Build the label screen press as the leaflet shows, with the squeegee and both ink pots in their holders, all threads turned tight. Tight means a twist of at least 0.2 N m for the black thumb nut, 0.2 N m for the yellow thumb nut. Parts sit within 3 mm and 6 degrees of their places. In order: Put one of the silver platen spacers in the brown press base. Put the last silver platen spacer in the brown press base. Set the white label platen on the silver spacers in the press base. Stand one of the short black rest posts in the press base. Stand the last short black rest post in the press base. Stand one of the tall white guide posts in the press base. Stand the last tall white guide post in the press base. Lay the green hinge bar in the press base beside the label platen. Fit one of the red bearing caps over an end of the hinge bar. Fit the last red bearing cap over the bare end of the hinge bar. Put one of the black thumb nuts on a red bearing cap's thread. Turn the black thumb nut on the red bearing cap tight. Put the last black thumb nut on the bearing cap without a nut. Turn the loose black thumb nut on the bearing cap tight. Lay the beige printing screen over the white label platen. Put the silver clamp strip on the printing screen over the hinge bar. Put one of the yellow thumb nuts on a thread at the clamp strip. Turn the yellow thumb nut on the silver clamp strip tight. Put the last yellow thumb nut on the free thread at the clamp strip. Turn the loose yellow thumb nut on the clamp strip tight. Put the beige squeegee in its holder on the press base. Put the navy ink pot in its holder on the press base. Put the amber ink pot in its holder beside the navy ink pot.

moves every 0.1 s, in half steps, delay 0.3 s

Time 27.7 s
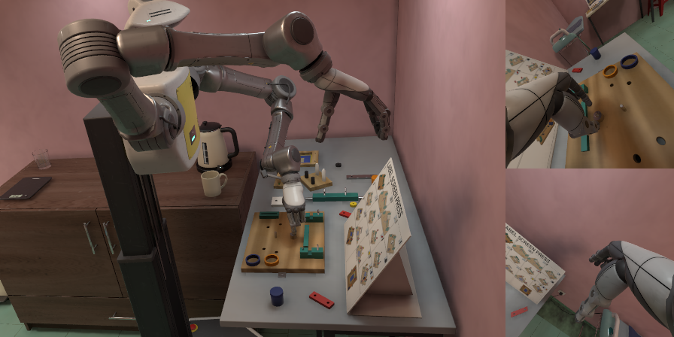C527 R536593456500600500600500496104t509490633i525612635m507613635r489613631e426537429 L508715555501600497491503600022t514476634i517423635m507452575r489455566e510633663

L503498621502460501500i499500500
L503504623502458501500
L505506622500458500500e403490586
L505506622501458498500
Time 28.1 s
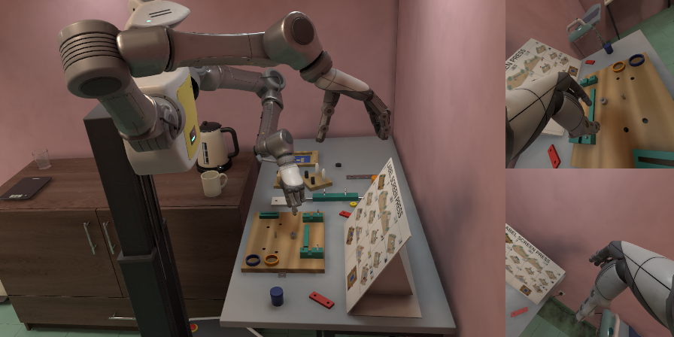C527 R536593456500600500600500496104t509490633i525612635m507613635r489613631e426537429 L509707573501600497469503595022t514477634i517423635m507453580r489456571e501629679

L504506619503458500500
L503506621502458501500
L505504622500458500500
L505504622500458500500e418460544
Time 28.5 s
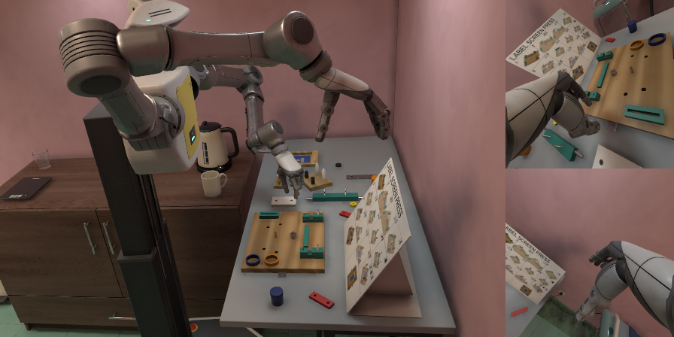C527 R536593456500600500600500496104t509490633i525612635m507613635r489613631e426537429 L511708599502600498441503581023t514477634i516422635m507453580r489456571e479627699

L505504622503456500500e430456536
L504504619503458500500
L504504619502458501500
L504504619500458500500
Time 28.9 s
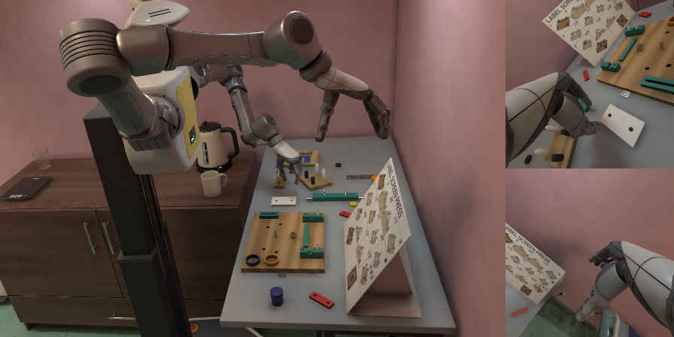C527 R536593457500600500600500496104t509490633i525612635m507613635r489613631e426537429 L512709626501600498419502558023t514477634i516422635m507453580r489456571e459620711

L506504617501458498500
L504504619502458501500
L504504616502458501500e474466507
L504508613501460498500e482476503
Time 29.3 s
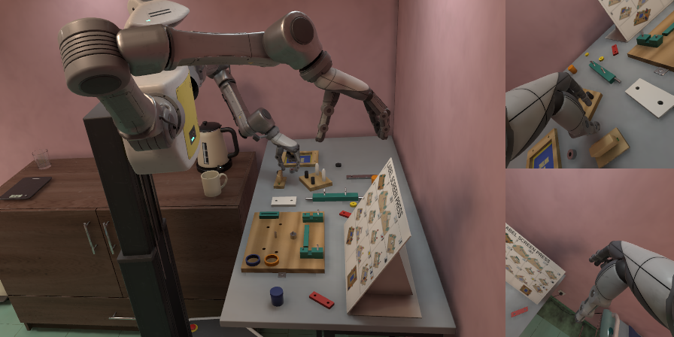C527 R536593456500600500600500496104t509490633i525612635m507613635r489613631e426537429 L514710652501600499404501529023t514477634i516422635m507453580r489456571e445611717

L505518596501466498500e483496502
L501536560502478501500e490522500
L499542527502490501500e497536497
L499532507501496498500e501536496
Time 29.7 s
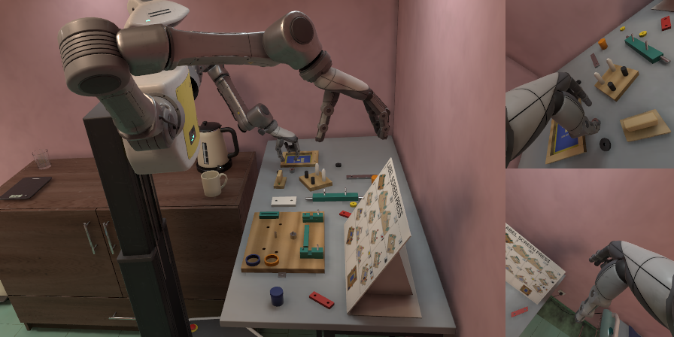C527 R536593457500600500600500496104t509490633i525612635m507613635r489613631e426537429 L515711678501600499400501499023t514477634i516422635m507453580r489456571e438604718

L498518499
hold
hold
hold
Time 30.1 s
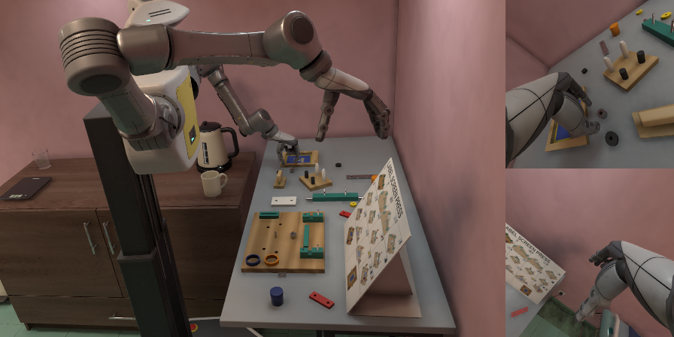C527 R536593457500600500600500496104t509490633i525612635m507613635r489613631e426537429 L516719683500600499400500491023t514477634i516422635m507453580r489456571e437609718

hold
L503506497t500497500i500503500
L506516492t500496499
L508526491502500501500t501491499i501508499m500500498r500500498
L506532492t500501500i500501500m500500501r500500501
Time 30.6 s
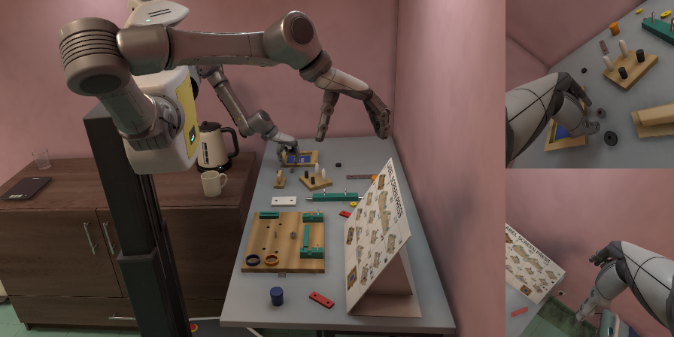C527 R536593457500600500600500496104t509490633i525612635m507613635r489613631e426537429 L516719683501600500400501491023t514477634i516422635m507453580r489456571e436610718

L504526495t500497500i501505499m499500500r500500499
L500516497t500503501i500498501m500500501r500500501
L497508500m500500501
Li499497500
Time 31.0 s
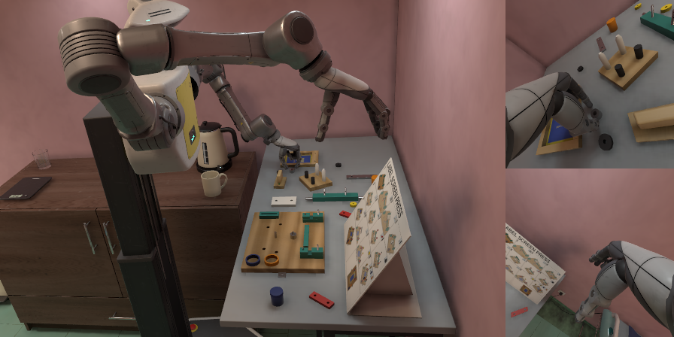C527 R536593457500600500600500496104t509490633i525612635m507613635r489613631e426537429 L518725682500600500400500491014t515471634i517428635m507453579r489457570e438616717

hold
hold
L498498499t501497500i500501500
Lt501494500i500504500
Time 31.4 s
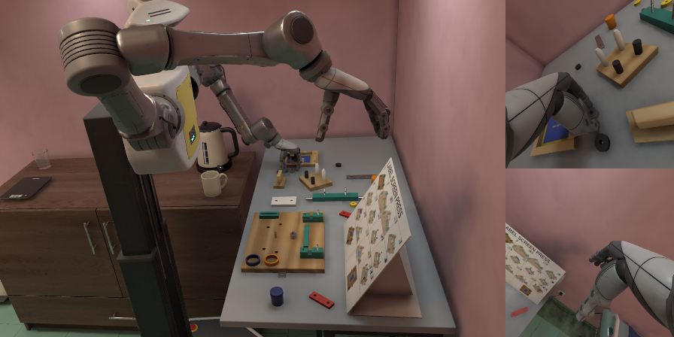C527 R536593457500600500600500496104t509490633i525612635m507613635r489613631e426537429 L518728682500600500400500491017t515473634i517426635m507453580r489457571e438619716

Lt501494500
Lt501495500i500504500
Lt501495500i500504500
Lt501495500i500504500
Lt500499500i499500500
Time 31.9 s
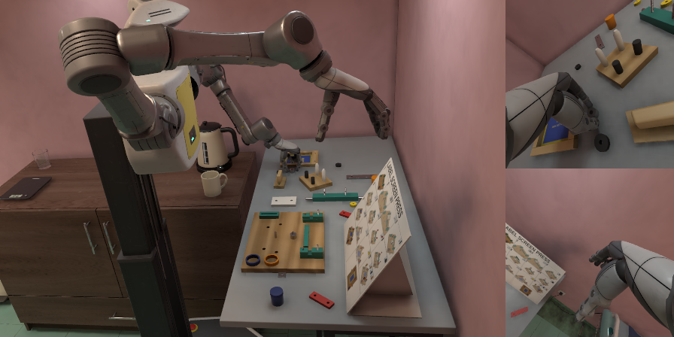C527 R536593457500600500600500496104t509490633i525612635m507613635r489613631e426537429 L518728682500600500400500491011t515469634i517428635m507453580r489457571e438619716

Lt500495498i500505498m500500499r500500499
Lt501490497i502511497m500500496r500500497
Lt501486495i502514496
L498496499t501486495m500500496r500500497
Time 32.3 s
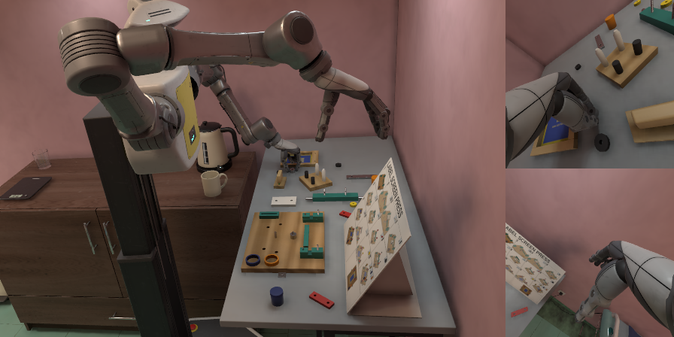C527 R536593457500600500600500496104t509490633i525612635m507613635r489613631e426537429 L518728682500600500400500491007t516465635i516430636m507453580r489457571e438619716

L498486499t501486495m500500497r500500497
L497472497t501486496m500500497r500500497
L496450489500504500500t501487496i502513496m500500497r500500497
L494434475500512500500t501487496m500500497r500499497
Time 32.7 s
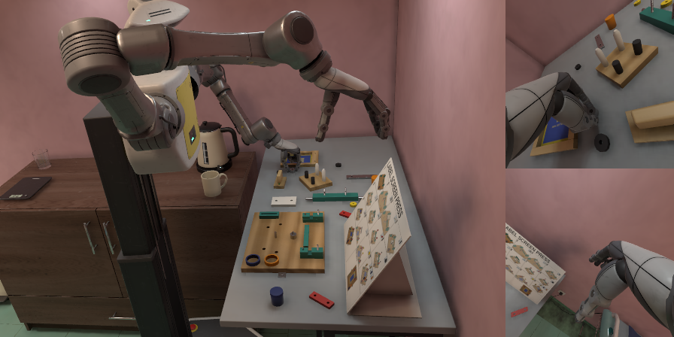C527 R536593457500600500600500496104t509490633i525612635m507613635r489613631e426537429 L518728682500600500400500491005t516464634i516432635m507453576r489456568e438619716

L487442443500524500500t501487496m500500497r500499497
L479458411500536500500t501487496m500500497r500499497e517476501
L477476392500546500500t500487496m500500497r500499498e525498497
L477490384500550500500t500487496m500499497e531516494
